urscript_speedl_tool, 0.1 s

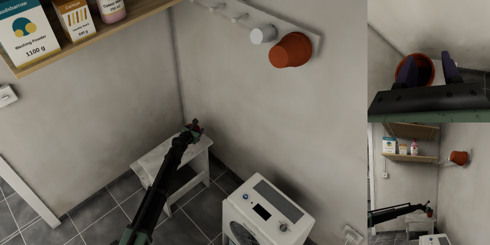R -41 1259 1083, 47 39 79, 85 6 -53, 46. Base. Camera 1878, -7 74 67, 100 9 0

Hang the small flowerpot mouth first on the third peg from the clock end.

speedl(in_tool([-0.001, 0.000, 0.016, 0.00, 0.00, 0.00]), a=5)
rq_move(130)
set_base([0.000, 0.000, 0.00])
